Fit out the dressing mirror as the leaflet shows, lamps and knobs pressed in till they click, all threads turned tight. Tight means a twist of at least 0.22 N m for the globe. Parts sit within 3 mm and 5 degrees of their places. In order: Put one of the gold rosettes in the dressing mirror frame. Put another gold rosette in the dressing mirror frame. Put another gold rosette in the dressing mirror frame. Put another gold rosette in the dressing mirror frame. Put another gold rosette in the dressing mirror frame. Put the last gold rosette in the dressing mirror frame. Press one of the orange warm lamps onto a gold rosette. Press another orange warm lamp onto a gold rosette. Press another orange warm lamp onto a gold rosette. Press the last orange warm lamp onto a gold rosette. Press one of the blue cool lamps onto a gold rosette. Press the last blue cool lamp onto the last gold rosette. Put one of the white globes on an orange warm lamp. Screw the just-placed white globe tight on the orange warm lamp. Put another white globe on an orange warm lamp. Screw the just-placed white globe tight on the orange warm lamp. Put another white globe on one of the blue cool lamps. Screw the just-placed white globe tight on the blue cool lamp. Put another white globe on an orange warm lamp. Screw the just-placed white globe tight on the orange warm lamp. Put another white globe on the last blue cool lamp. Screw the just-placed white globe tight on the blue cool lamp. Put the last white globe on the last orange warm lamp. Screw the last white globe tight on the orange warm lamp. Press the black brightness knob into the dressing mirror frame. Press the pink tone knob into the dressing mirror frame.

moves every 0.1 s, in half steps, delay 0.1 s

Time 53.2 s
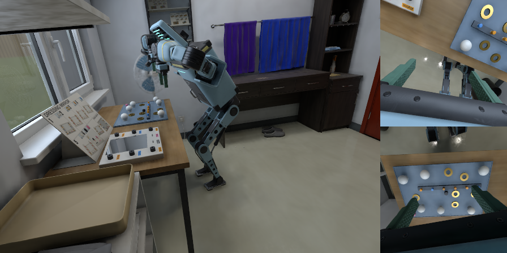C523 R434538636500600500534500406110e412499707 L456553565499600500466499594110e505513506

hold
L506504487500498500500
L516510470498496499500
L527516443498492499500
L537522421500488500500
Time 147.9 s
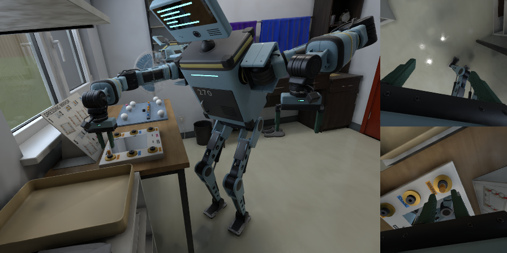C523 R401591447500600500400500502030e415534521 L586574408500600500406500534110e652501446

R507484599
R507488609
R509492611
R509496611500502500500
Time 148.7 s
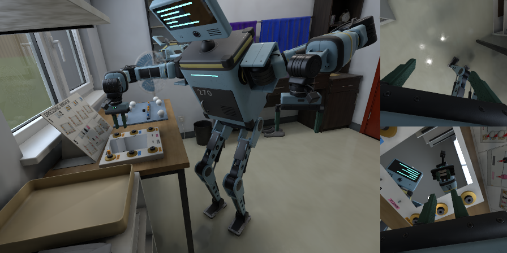C523 R404588492499600500400499502030e405532566 L586574408500600500406500534110e652501446

R510498609
R509500611
R505498608
R507500609
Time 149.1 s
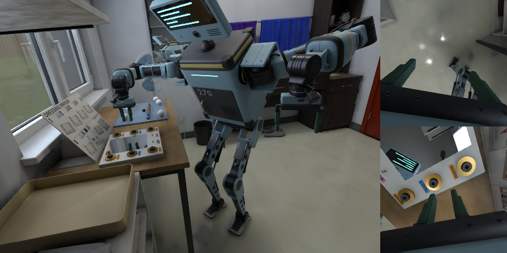C523 R406588516500600499400500502030e409531590 L586574408500600500406500534110e652501446

R507498609503500499500
R509498611
R507498609
R507500609
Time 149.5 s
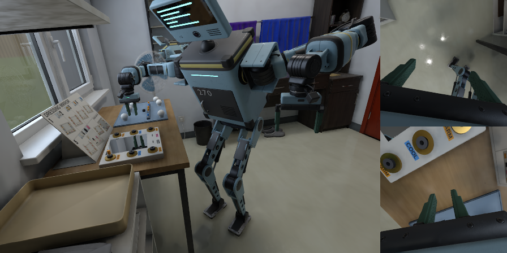C523 R407587539500600500400500502030e421531612 L586574408500600500406500534110e652501446

R509498611
R509498611e593504574
R507498609503502499500
R507500609
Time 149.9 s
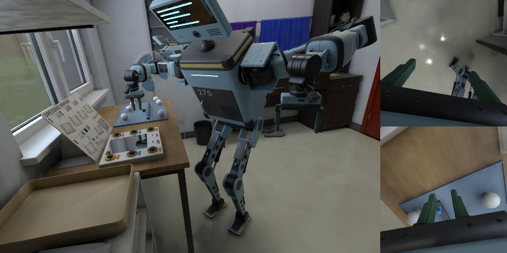C523 R409587563500600500400500503030e440530630 L586574408500600500406500534110e652501446

R509500611
R510498609e596502537
R510500609e593504530
R507504609e585500522
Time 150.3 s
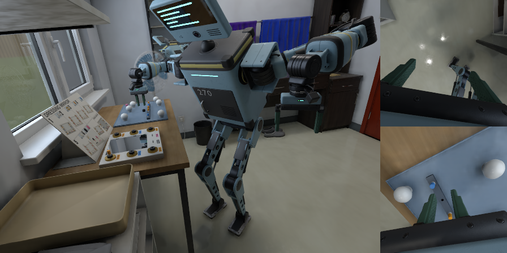C523 R410588586500600500400500503030e461530641 L586574408500600500406500534110e652501446

R507510607503500499500e575498515
R508518605e566502509
R508524591e554504506
R505528559
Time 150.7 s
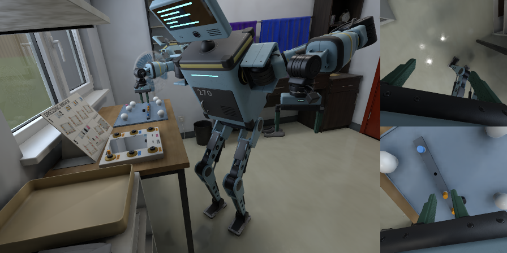C523 R412591609500600500400500503030e478530645 L586574408500600500406500534110e652501446

R501526530
R499514512
hold
hold
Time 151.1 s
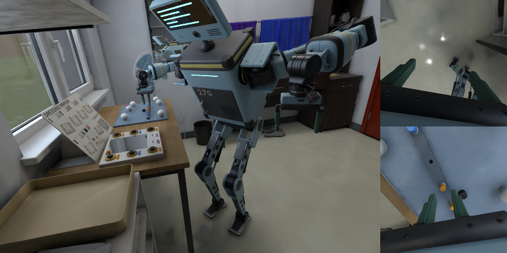C523 R412595615500600500400500503030e482531646 L586574408500600500406500534110e652501446

R501516498
R501532498
R503544499e500516500
R503548499
